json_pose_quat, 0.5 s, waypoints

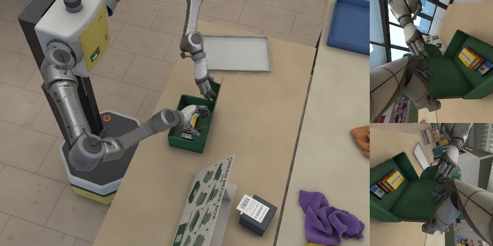R 632 -105 198, 60 11 -79, 0 99 13, 74, tips 11 5 134, 25 96 135, 7 96 135, -13 96 132. L 614 90 198, 61 -1 -79, -16 98 -13, 75, tips 11 -5 134, 25 -96 136, 7 -96 136, -12 -96 131. Base. Camera 905 -1062 1713, -19 52 -83, 94 35 1
{"right": {"position": [0.632, -0.105, 0.198], "rotation": [0.315, 0.022, 0.947, 0.063], "gripper": 0.074, "thumb": [0.011, 0.005, 0.134], "index": [0.025, 0.096, 0.135], "middle": [0.007, 0.096, 0.135], "ring": [-0.013, 0.096, 0.132]}, "left": {"position": [0.614, 0.090, 0.198], "rotation": [0.320, -0.099, 0.941, -0.037], "gripper": 0.075, "thumb": [0.011, -0.005, 0.134], "index": [0.025, -0.096, 0.136], "middle": [0.007, -0.096, 0.136], "ring": [-0.012, -0.096, 0.131]}, "base": [0.000, 0.000, 0.000]}

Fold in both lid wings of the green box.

{"right": {"position": [0.621, -0.093, 0.199], "rotation": [0.314, -0.001, 0.946, 0.073], "gripper": 0.073, "thumb": [0.011, 0.007, 0.134], "ring": [-0.012, 0.097, 0.132]}, "left": {"position": [0.605, 0.078, 0.199], "rotation": [0.320, -0.076, 0.943, -0.046], "gripper": 0.073, "thumb": [0.012, -0.008, 0.134], "ring": [-0.011, -0.097, 0.131]}}
